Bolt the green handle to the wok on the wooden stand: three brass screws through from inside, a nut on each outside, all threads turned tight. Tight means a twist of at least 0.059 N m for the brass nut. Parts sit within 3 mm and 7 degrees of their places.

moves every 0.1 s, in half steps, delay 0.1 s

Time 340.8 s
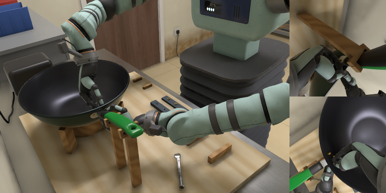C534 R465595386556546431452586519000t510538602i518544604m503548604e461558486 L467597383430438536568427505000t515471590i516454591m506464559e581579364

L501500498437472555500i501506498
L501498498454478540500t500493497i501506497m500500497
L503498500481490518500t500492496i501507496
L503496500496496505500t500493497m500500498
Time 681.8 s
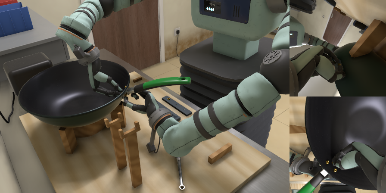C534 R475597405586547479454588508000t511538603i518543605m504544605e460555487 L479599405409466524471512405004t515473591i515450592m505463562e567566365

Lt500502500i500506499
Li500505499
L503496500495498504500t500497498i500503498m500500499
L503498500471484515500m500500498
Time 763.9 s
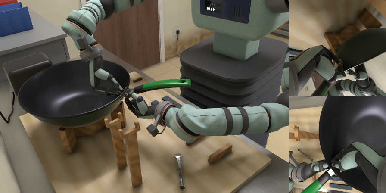C534 R476594400583546468449586492000t512534604i518540605m503540604e459558491 L480597400429446544518425437006t515474590i515449592m505463555e588603383

L503496502565528464500m500500505
L502494501540518478500m500500504
hold
Lm500500502
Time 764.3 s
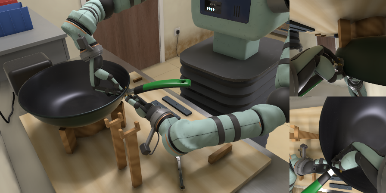C534 R476594400583546468449586492000t512534604i517540605m503540604e459558491 L480597399424446535492453412007t515474590i515447592m505464561e584601383

hold
hold
Lt500496500i501504500
L503500502i501505500
Lt500496500i501505500
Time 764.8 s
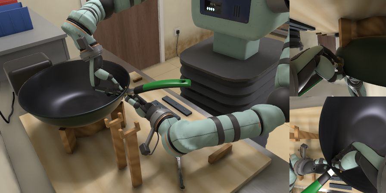C534 R476594400583546468449586492000t512534604i518540605m503540604e459558491 L480597399424446536493453412004t515473590i515449592m505464562e584601383

Lt500497500i501505500
Lt500503500i500505500
L502496501496498502500t500503500i500505499
L502498501471488518500t500499499i500502498
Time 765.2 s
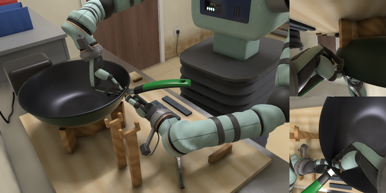C534 R476594400583546468449586492000t512534604i518540605m503540604e459558491 L481597400424446536493453412000t515471591i516454592m505464562e584601383

L500498500443476532500t500496498i500503497m500500498
L501498498431472538500
L501498498428472538500t500495498i501504498m500500497
L500496500426472534500t500494498i501505498m500500497e525518514
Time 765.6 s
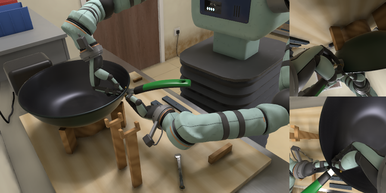C534 R476594400583546468449586492000t512534604i517540605m503540604e459558491 L480598400430446546521422441000t515472590i516455591m505464560e590604384

L501496498431474531500
L503496500458484518500t501493497i501506497m500500498
L502496501t501493497i501507496m500500498
Lt501492497m500500498
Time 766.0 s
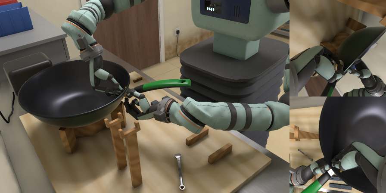C534 R476594400583546468449586492000t512534604i517540605m503540604e459558491 L481598400431454556542412480000t514471590i516454592m505463558e594606386

hold
Lt501494497i501506497m500500499
Lt501498499i501502499
L503494502t500501500i500499500m500500501
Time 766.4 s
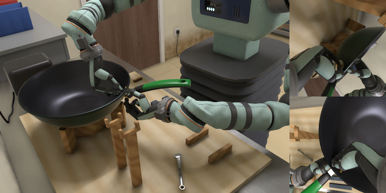C534 R476594400583546468449586492000t512534604i517540605m503540604e459558491 L480598400431454556542412480000t514471591i516454592m506463556e594606386

Lt500502500
L502496501504502498500t500503500i499498500
L502496501531512486500t500504500i499497500
L502496501561522473500i499496500
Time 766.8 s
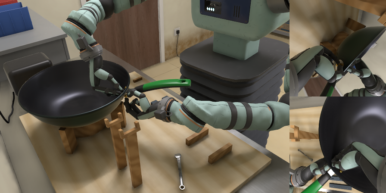C534 R476594400583546468449586492000t512534604i517540605m503540604e459558491 L481598400431454556541412478002t514472591i516453591m506463557e594606385

L502498501573526468500t500501500i499496500
L502496501572526465500i499496500m500500502
L504494501571528463500i500498500m500500504
L504494501565528464500m500500504
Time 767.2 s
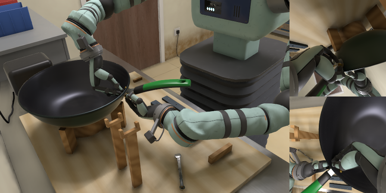C534 R476594400583546468449586492000t512534604i517540605m503540604e459558491 L480597400428446542513429431006t514474591i515448592m506464557e588603383

L503496500539518479500m500500503
L502496501512506494500m500500502
hold
hold
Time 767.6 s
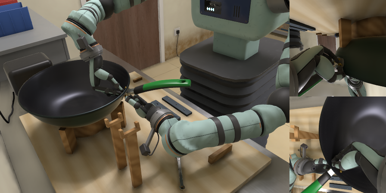C534 R476594400583546468449586492000t512534604i517540605m503540604e459558491 L480597399424446536492453412007t514474591i515447592m506464562e584600382

R506500499
R507502500
hold
hold
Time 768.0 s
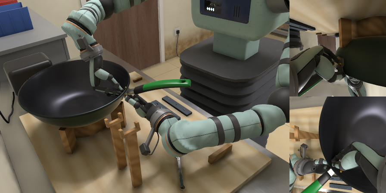C534 R476594400582546468449586492000t512534604i517540605m503540604e459559491 L480597399424446536492453412007t514474591i515447592m506464562e584600382

hold
Lt500496500i500504500
L503498502t500495500i500505500
hold
Li501505500
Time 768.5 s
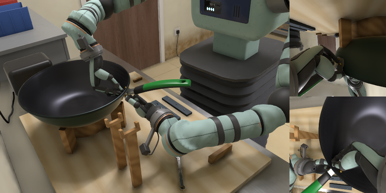C534 R476594400582546468449586492000t512534604i517540605m503539604e459559491 L480597400424446536493453412001t514471591i515451592m506464562e584601382

Lt501503500i501505500
L503498500496498502500i500503500
L502498501472488517500t501497498i500502498
L500498500443476532500i500503497m500500498
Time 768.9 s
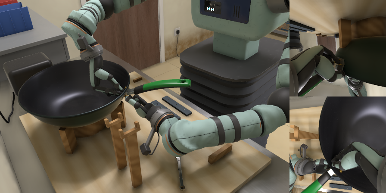C534 R476594400582546468449586492000t512534604i517540605m503540604e459559491 L481598400424446536495449414002t515473591i516454592m506464562e585601382

L501498498431472538500t500494498i501504497e526516509
L501498498428472538500i501504498m500500497
L501498498426472534500i501505498
L501496498430474529500t500495498i501506497m500500498
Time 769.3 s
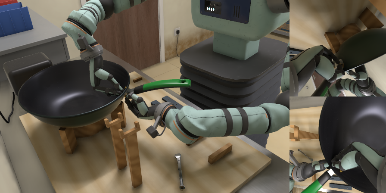C534 R476594400582546468449586492000t512534604i517540605m503540604e459559491 L480598400430448550529416454000t515471590i516454592m506464559e590604384

L502496501458486518500t500494498m500500498
L502496501487496507500i501507496m500500498
Lm500500497
Lt500495498i501506497
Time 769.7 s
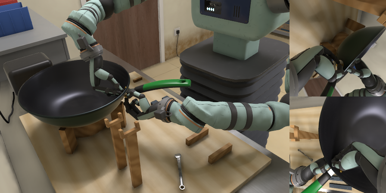C534 R476594400583546468449586492000t511534604i517540605m503540604e459559491 L481598400431454556543412480000t515470590i515454592m506464557e594605385

Ri500498499 Lt500497499i501504498
Lt500499500i500501500m500500501
Rm500500501 L502494501t500501500i500499500
Ri500498499 Lt500502500
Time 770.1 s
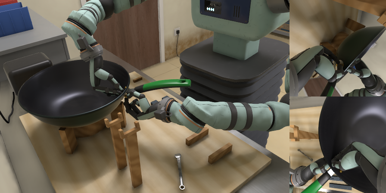C534 R476595400583546468449586492000t512534604i518539604m503539604e459559491 L481598400431454556542412480000t515470590i515454592m506464556e594606385

L502496501505502496500t500503500i500498500m500500501
L503498502531510486500t500503500i500497500e486494499
Ri499498499 L504498501561520473500t500503500i499496500
L503496500573526467500t500501500i499496499m500500502
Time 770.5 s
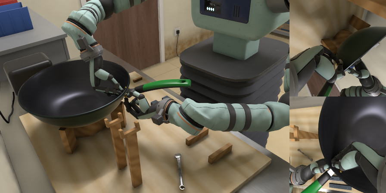C534 R476595400583546468449586492000t512534604i518539604m503539604e459559491 L480598400430449550530415456004t515473590i515450592m506464557e592604384

L503496500572528465500m500500503
Rt502507498 L504494501571530463500m500500504
L504494501565528464500
L503496500540516478500m500500502
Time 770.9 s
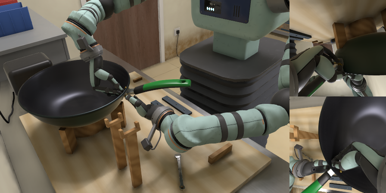C534 R476595400583546468449586492000t511534604i518539604m503539604e459559491 L480597399424446537496448415006t515474590i515447591m506464561e585600382

hold
L504496501502502501500m500500501
Lt499500500
hold
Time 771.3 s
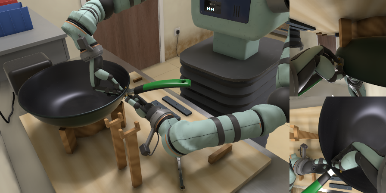C534 R476595400583546468449586492000t511534604i518539604m503539604e459559491 L480597399424446536492453412006t514474590i515447591m506464562e584600382

Lt499498500i500502500
Lt500496500i500504500
L503498502i500504500
Lt500497500i500505500
Lt500498500i500505500
Lt500498500i500505500
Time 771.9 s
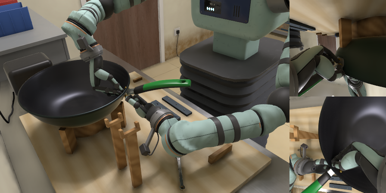C534 R476595400583546468449586492000t511534604i518539604m503539604e459559491 L480597399424446536492453412000t515470590i515451591m506464562e584600382

L502496501495498504500t500501500i500501500
L502496501469486517500t501498498i501503498m500500499
L500498500444474530500m500500498e522516507
L501498498432472536500t501496498i501504498
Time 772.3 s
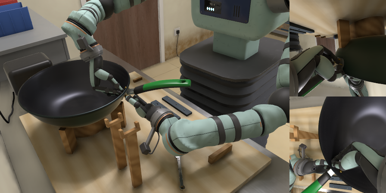C534 R476595400583546468449586492000t511534604i517539604m503539604e459559491 L480597400425445538499444417000t515470590i516453592m506464562e586601382

L501498498426472537500t500495498m500500498
L501498498425474536500t500494498i500505498m500500498
L501496498431476531500m500500497
L502496501458484518500t501493498i501506497
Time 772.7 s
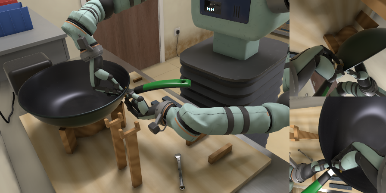C534 R476595400583546468449586492000t511534604i517539604m503539604e459559491 L480598400431450552533414461000t514470590i516453592m506464559e592604383

hold
Lt502492496i502508495m500500498
hold
L502496501t501494497i501507497
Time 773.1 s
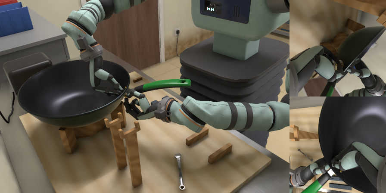C534 R476595400583546468449586492000t511534604i517539604m503539604e459559491 L481598400431455556542412481000t514470591i516453592m506464557e594605384

Lt500498499i499502499m500500501
Lt500501500i499499500
L502494501t500502500i499498500
L502494501504502498500t501503500i500497500
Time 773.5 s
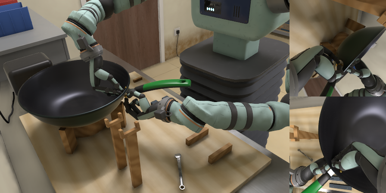C534 R476595400583546468449586492000t511534604i517539604m503539604e459559491 L480598400431454556542412480000t514470590i516453592m506464557e594605384

L503496502531512486500t500503500i499497500e484496501
L503498502561522473500t500503500i499496500
L504496501573526467500i499496500m500500501
L503496500572526465500i500498500m500500503
